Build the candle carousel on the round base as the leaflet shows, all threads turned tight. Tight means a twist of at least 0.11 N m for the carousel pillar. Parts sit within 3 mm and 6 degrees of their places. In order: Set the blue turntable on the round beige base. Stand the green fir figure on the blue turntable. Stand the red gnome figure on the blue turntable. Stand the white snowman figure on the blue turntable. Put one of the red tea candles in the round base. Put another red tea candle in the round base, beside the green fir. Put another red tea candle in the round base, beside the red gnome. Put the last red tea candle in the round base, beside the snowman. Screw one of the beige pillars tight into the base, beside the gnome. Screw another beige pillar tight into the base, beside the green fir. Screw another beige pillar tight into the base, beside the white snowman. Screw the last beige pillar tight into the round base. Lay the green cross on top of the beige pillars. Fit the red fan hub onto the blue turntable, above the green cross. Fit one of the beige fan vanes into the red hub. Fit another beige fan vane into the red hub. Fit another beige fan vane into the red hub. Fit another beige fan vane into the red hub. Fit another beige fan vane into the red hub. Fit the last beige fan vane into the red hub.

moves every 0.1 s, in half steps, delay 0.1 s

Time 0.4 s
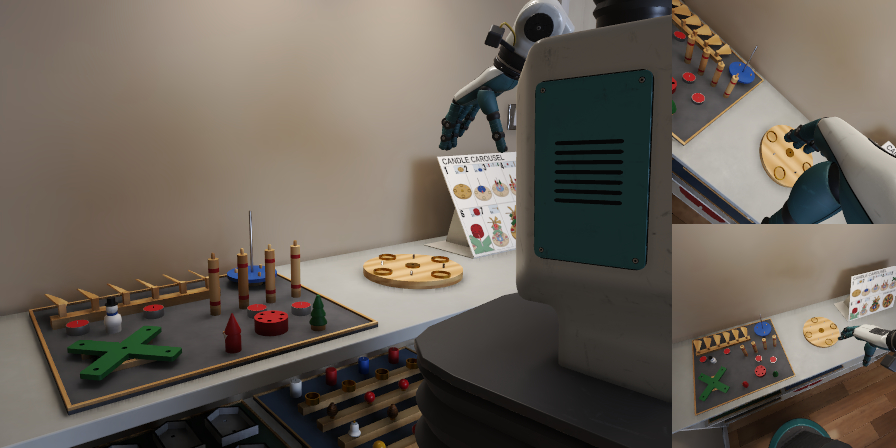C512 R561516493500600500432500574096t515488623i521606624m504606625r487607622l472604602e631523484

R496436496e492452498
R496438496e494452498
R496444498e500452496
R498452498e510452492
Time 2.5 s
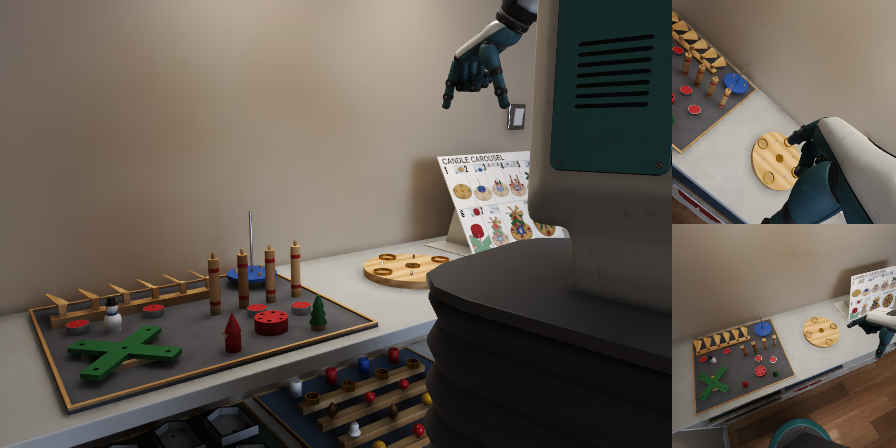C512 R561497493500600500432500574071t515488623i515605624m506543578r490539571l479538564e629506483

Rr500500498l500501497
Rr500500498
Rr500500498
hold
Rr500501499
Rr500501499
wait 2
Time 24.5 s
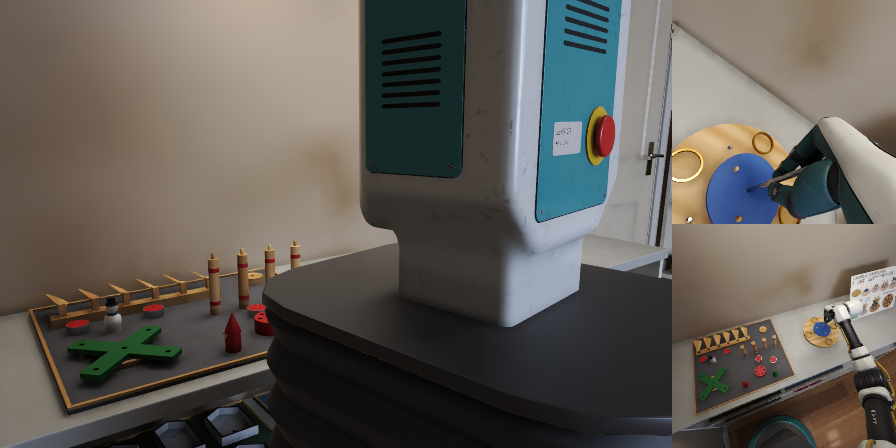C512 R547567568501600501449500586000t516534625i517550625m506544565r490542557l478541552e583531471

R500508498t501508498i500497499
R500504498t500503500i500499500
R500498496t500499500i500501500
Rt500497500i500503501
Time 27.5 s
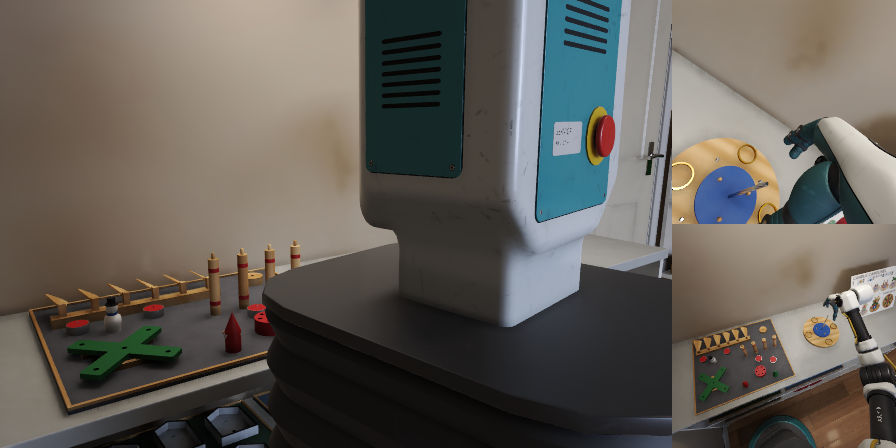C512 R547548567501600501449500586094t515491624i521604625m505595626r490541566l479538559e584524474

hold
R500494498t500514501i500491501m500488500
R500490498t500517502i500488501m500488500
R500488498t500515501i500488500m500489500
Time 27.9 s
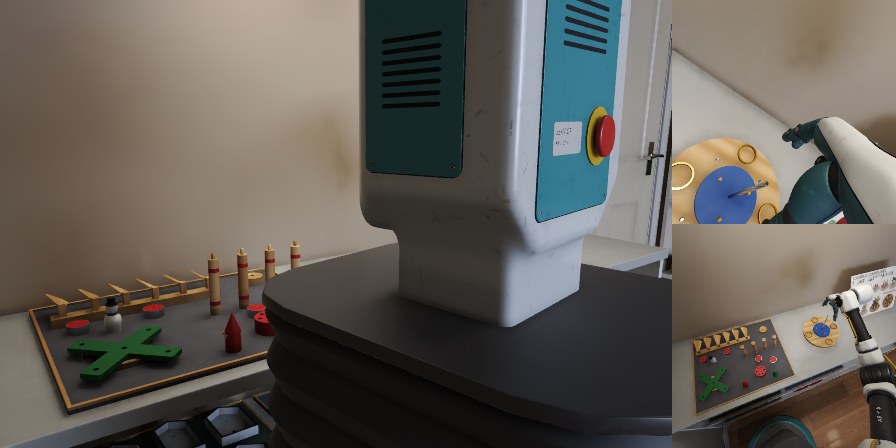C512 R547548567501600501449500586096t515491624i524603625m506602626r490541566l479538559e584524475

Rt500511500i500489500m500488500
R500494496t500511500i500489500m500488500
Rt500511500i500488500m500488500
Rt500504500i500490500m500495500
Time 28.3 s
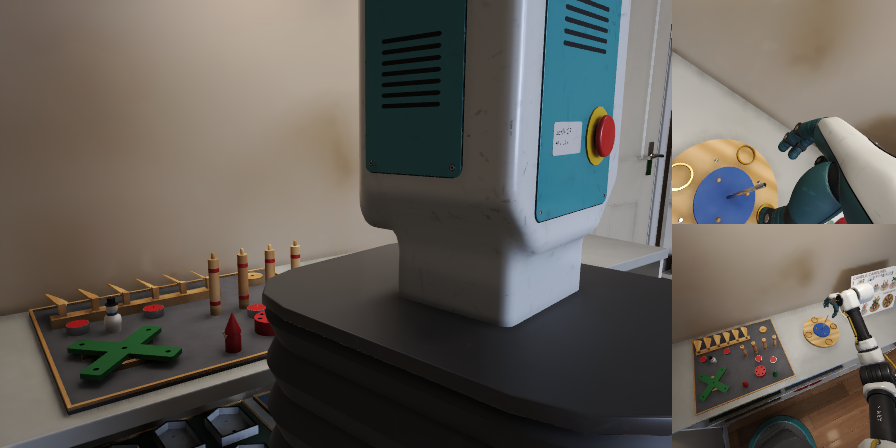C512 R547547568501600501449500586061t515510625i524586626m506585626r490541566l479538559e584524475

Rt500502500i500495500m500495500
Rt500502500i500497500 B497501506
Rt500503499m500497499r500500499l500501500 B488504521
Rt500499500m500499500r500499500 B477508539
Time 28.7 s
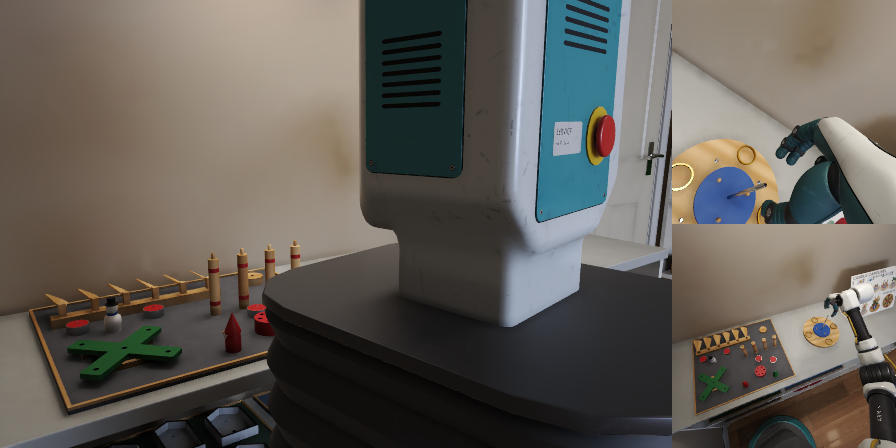C512 R546547568501600501449500586047t515515625i524577626m506577626r490541566l479538559e584524475

Rt500504499i500497499m500497499r500500499 B471510550
Rt500501500i500500499m501500500r500500501 B471510549
Rt500501500i500501500m500501500 B477508539
B488504521
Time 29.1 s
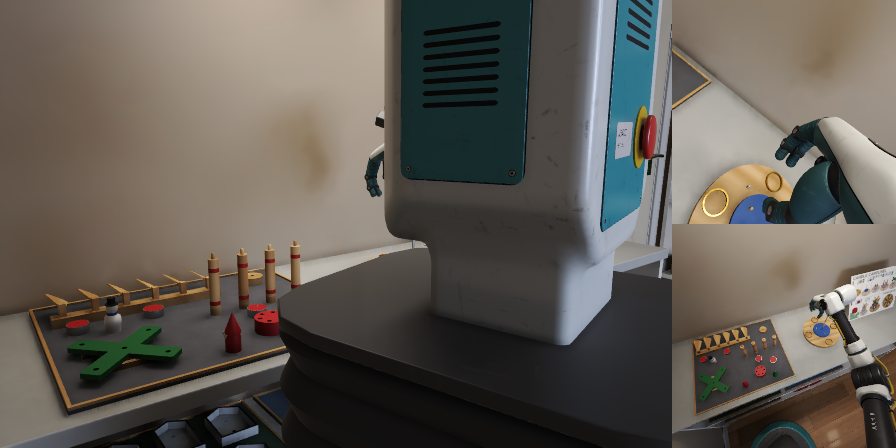C512 R526546557501600501438500579041t515518624i524574625m506575625r490540565l478539559e576523471

hold
hold
hold
hold
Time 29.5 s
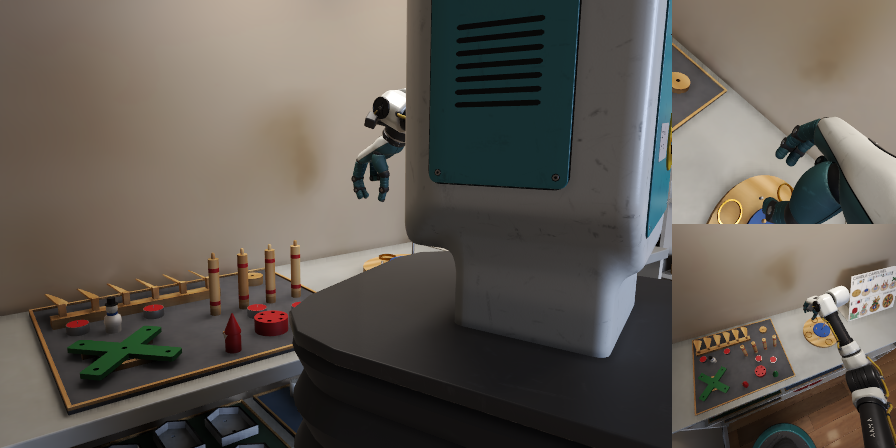C512 R521547554501600501435500576044t515517624i524576625m506577625r490540566l478539559e572524470

hold
hold
hold
hold
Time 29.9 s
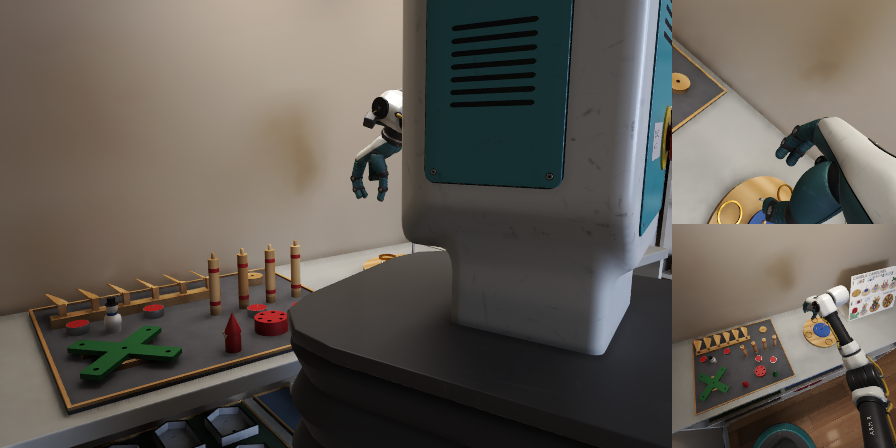C512 R520547554501600501435500576044t515517624i524576625m506577625r490540566l478539559e573524470

hold
hold
R490506466500494500500
R479516435500486500500
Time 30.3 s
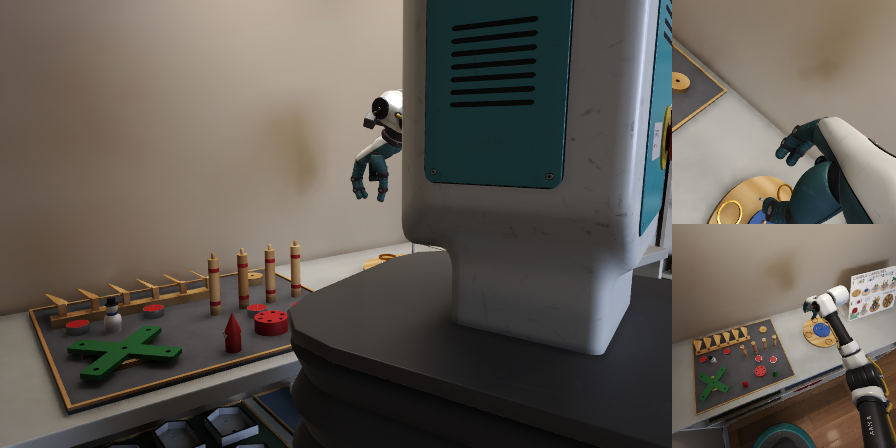C512 R520547555501600501435500576044t515517624i524576625m506577625r490540566l478539559e573524470

R469528407500480500500
R463530396500478500500
R461534390498476502500
R458534388498476502500
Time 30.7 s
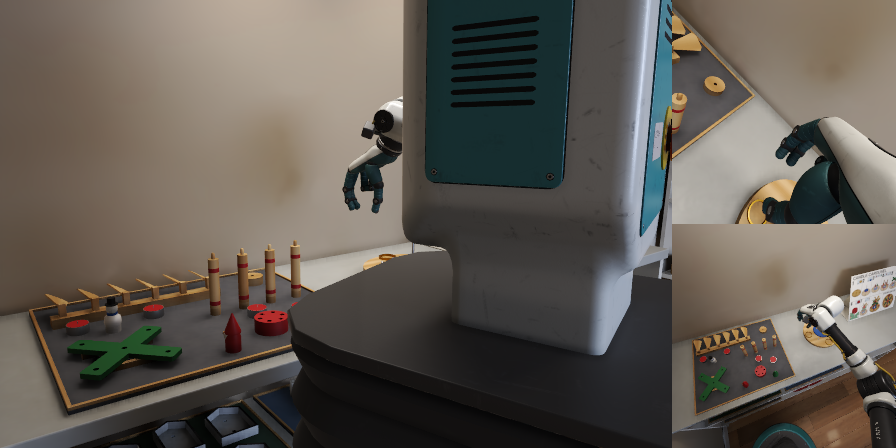C512 R515552540501600501427500569044t515517624i524576625m506577625r490540566l478539559e585525466

R459536390498476500500
R457536390498476500500
R459536390498476500500
R459534390498476502500
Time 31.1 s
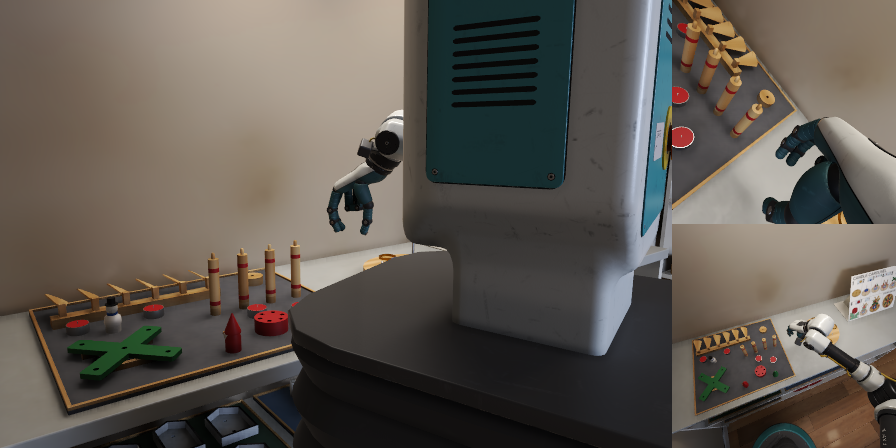C512 R507560518501600501417500556044t515517624i524576625m506577625r490540566l478539559e593526461

R459534392498476502500
R459534392500476500500
R459536392500474500500
R459536396500476500500
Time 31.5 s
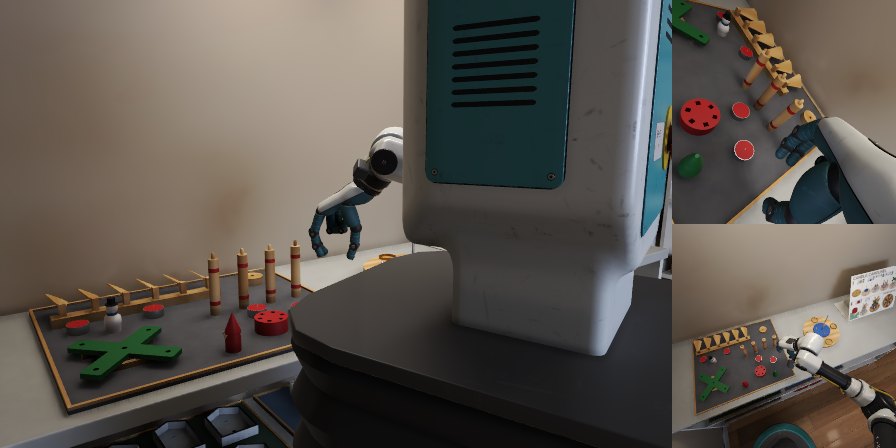C512 R499567497500600501409500541044t515517624i524576625m506577625r490540566l478539559e590539452

R466534412498480500500
R473530431498486500500
R484518461
hold
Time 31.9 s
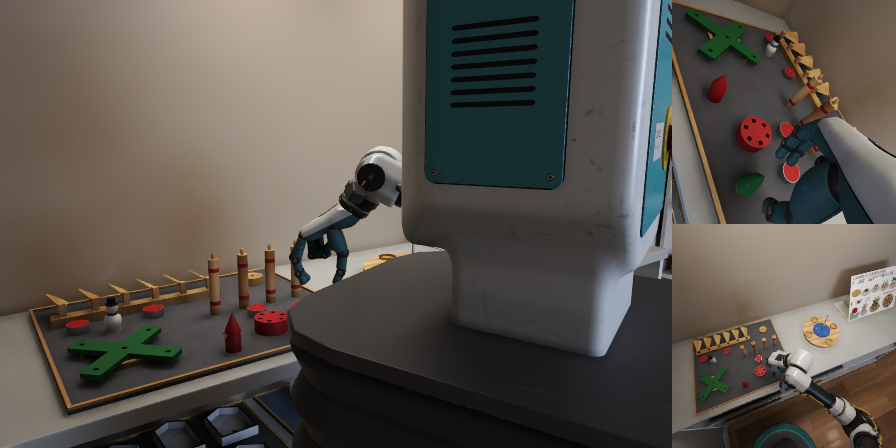C512 R492574479500600500404500528044t515517624i524576625m506577625r490540566l478539559e580555437

hold
hold
hold
hold
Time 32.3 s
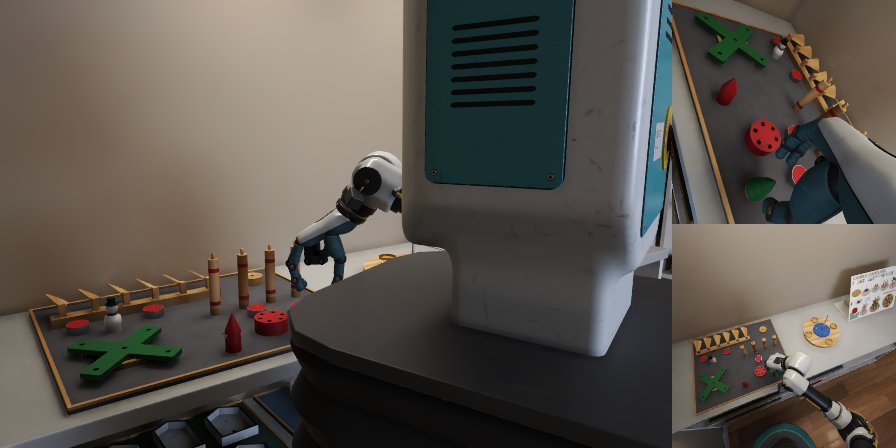C512 R492576477500600500404500527044t515517624i524576625m506577625r490540566l478539559e579557435

hold
R498500498
R498500498500498500500
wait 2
R500524502
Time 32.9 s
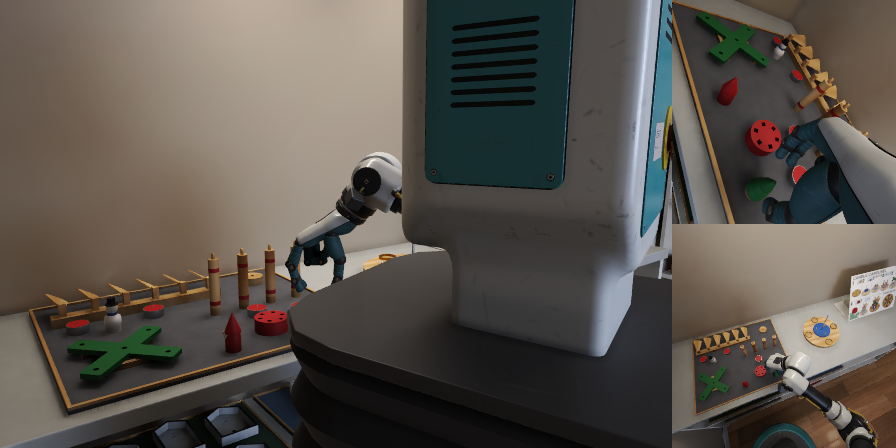C512 R491576477500600500404500527044t515517624i524576625m506577625r490540566l478539559e579557435

R502550504
R502564502
R500558500502500500500
R500540498t500505500i500498500m500498500r500500499
